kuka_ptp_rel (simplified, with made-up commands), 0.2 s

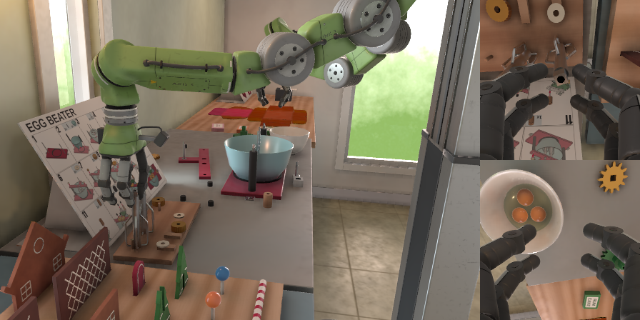R joints 37 -9 45 82 105 165 78, 392 -433 1007, 0 0 -100, 98 -18 0, 46, tips 19 -31 146, 18 31 146, -18 31 147, -18 -31 147. L joints 19 37 14 41 142 114 31, 616 377 944, 0 0 -100, 5 100 0, 23, tips 19 19 146, 18 -20 147, -18 -20 146, -18 20 146. Torso joints 839. Base. Camera 283 1093 1269, 14 -94 -31, -99 -16 3

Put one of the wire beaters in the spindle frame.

L: PTP_REL {A1 0.05, A2 0.11, A3 -0.20, A4 -0.14, A5 0.17, A6 -0.32, A7 0.14}
L: GRIP(23.5)
